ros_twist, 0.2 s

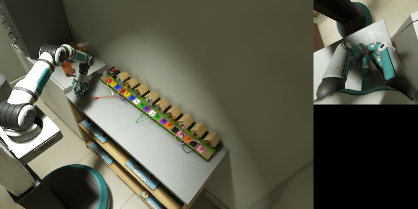R 488 314 21, -56 -13 -82, 80 18 -57, 25, tips 0 -22 147, 21 -6 147, 12 16 146, -13 16 145, -21 -7 147. Base. Camera 15 -776 1203, 51 39 -77, 66 -75 6

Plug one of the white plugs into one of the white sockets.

twist: {linear: {x: 0.000, y: -0.001, z: -0.004}, angular: {x: 0.00, y: 0.00, z: 0.00}}
gripper: {position: 0.030}
thumb: {thumb_x: 0.000, thumb_y: 0.000, thumb_z: 0.000}
index: {index_x: 0.000, index_y: 0.000, index_z: 0.000}
middle: {middle_x: 0.008, middle_y: 0.015, middle_z: 0.007}
ring: {ring_x: -0.001, ring_y: 0.009, ring_z: 0.005}
little: {little_x: 0.000, little_y: 0.000, little_z: 0.000}
cmd_vel: {linear: {x: 0.000, y: 0.000}, angular: {z: 0.00}}
